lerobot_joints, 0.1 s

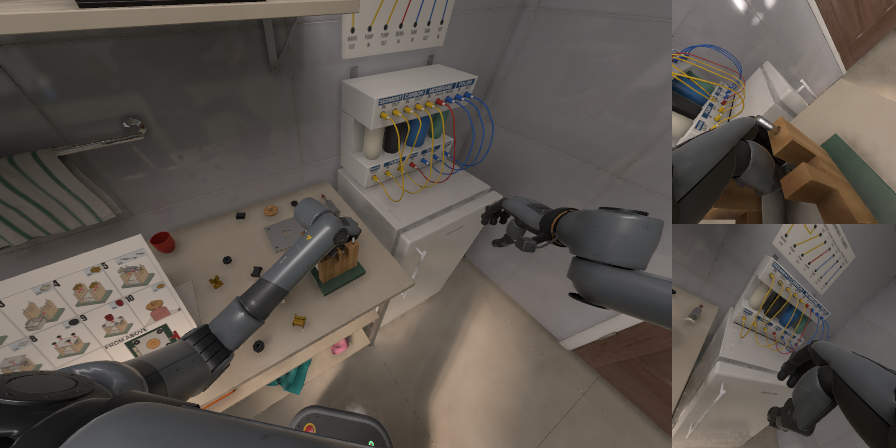R joints 48 108 -70 135 26 -30 80, 538 -290 248, 26 3 -97, 96 14 26, 38, tips 17 19 123, 26 74 125, 6 74 124, -15 74 121. L joints 20 14 -28 99 25 -71 -14, 583 53 64, 8 7 -99, -66 75 0, 0, tips 16 -40 123, 24 -52 125, 6 -53 124, -14 -43 56. Torso joints 695. Base. Camera 129 13 650, 68 11 -73, 16 -99 0
{"right_j1.pos": 47.9, "right_j2.pos": 108.3, "right_j3.pos": -70.5, "right_j4.pos": 135.4, "right_j5.pos": 25.5, "right_j6.pos": -29.8, "right_j7.pos": 80.4, "right_grip.pos": 40, "right_thumb_x.pos": 16.6, "right_thumb_y.pos": 19.1, "right_thumb_z.pos": 123.2, "right_index_x.pos": 26.0, "right_index_y.pos": 73.9, "right_index_z.pos": 124.9, "right_middle_x.pos": 5.6, "right_middle_y.pos": 73.6, "right_middle_z.pos": 124.3, "right_ring_x.pos": -15.0, "right_ring_y.pos": 74.1, "right_ring_z.pos": 121.2, "left_j1.pos": 19.9, "left_j2.pos": 13.8, "left_j3.pos": -27.7, "left_j4.pos": 98.8, "left_j5.pos": 25.3, "left_j6.pos": -70.8, "left_j7.pos": -14.3, "left_grip.pos": 0, "left_thumb_x.pos": 16.5, "left_thumb_y.pos": -39.8, "left_thumb_z.pos": 123.0, "left_index_x.pos": 23.9, "left_index_y.pos": -52.1, "left_index_z.pos": 125.4, "left_middle_x.pos": 5.6, "left_middle_y.pos": -53.1, "left_middle_z.pos": 124.0, "left_ring_x.pos": -13.6, "left_ring_y.pos": -43.2, "left_ring_z.pos": 56.1, "t1.pos": 695.2, "forward.pos": 0.0, "left.pos": 0.0, "turn_left.pos": 0.0}

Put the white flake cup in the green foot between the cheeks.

{"right_j1.pos": 47.9, "right_j2.pos": 108.3, "right_j3.pos": -70.5, "right_j4.pos": 135.5, "right_j5.pos": 25.4, "right_j6.pos": -29.8, "right_j7.pos": 80.5, "right_grip.pos": 40, "right_thumb_x.pos": 16.6, "right_thumb_y.pos": 18.7, "right_thumb_z.pos": 123.8, "right_index_x.pos": 26.0, "right_index_y.pos": 73.9, "right_index_z.pos": 124.9, "right_middle_x.pos": 5.6, "right_middle_y.pos": 73.1, "right_middle_z.pos": 124.2, "right_ring_x.pos": -15.0, "right_ring_y.pos": 73.7, "right_ring_z.pos": 121.4, "left_j1.pos": 19.9, "left_j2.pos": 13.8, "left_j3.pos": -27.8, "left_j4.pos": 98.7, "left_j5.pos": 25.2, "left_j6.pos": -70.7, "left_j7.pos": -14.3, "left_grip.pos": 0, "left_thumb_x.pos": 25.1, "left_thumb_y.pos": -79.6, "left_thumb_z.pos": 99.1, "left_index_x.pos": 21.9, "left_index_y.pos": -25.0, "left_index_z.pos": 111.3, "left_middle_x.pos": 5.6, "left_middle_y.pos": -36.2, "left_middle_z.pos": 113.8, "left_ring_x.pos": -13.5, "left_ring_y.pos": -43.2, "left_ring_z.pos": 56.2, "t1.pos": 695.2, "forward.pos": 0.0, "left.pos": 0.0, "turn_left.pos": 0.0}
